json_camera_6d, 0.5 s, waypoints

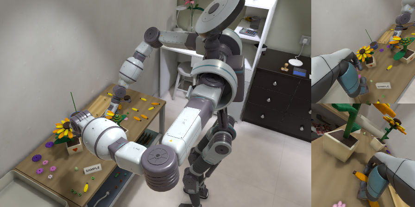R -312 152 1798, -1 78 62, -63 48 -61, 17, tips 24 32 133, 26 84 135, 9 54 92. L -376 185 1287, 0 77 64, 68 47 -57, 14, tips 24 -34 133, 26 -82 135, 9 -54 93. Base. Camera 1271, 0 -77 -64
{"right": {"position": [-0.312, 0.152, 1.798], "rotation": [0.777, 0.396, -0.489, -0.629, 0.482, -0.609], "gripper": 0.017, "thumb": [0.024, 0.032, 0.133], "index": [0.026, 0.084, 0.135], "middle": [0.009, 0.054, 0.092]}, "left": {"position": [-0.376, 0.185, 1.287], "rotation": [0.737, -0.433, 0.518, 0.675, 0.471, -0.567], "gripper": 0.014, "thumb": [0.024, -0.034, 0.133], "index": [0.026, -0.082, 0.135], "middle": [0.009, -0.054, 0.093]}, "base": [0.000, 0.000, 0.000]}

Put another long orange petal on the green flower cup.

{"right": {"position": [-0.312, 0.154, 1.801], "rotation": [0.777, 0.396, -0.489, -0.629, 0.483, -0.609], "gripper": 0.012, "thumb": [0.024, 0.033, 0.133], "index": [0.026, 0.081, 0.136], "middle": [0.009, 0.054, 0.092]}, "left": {"position": [-0.377, 0.185, 1.287], "rotation": [0.737, -0.433, 0.518, 0.675, 0.471, -0.567], "gripper": 0.014, "thumb": [0.024, -0.034, 0.133], "index": [0.026, -0.082, 0.135], "middle": [0.009, -0.054, 0.093]}, "base": [0.000, 0.000, 0.000]}
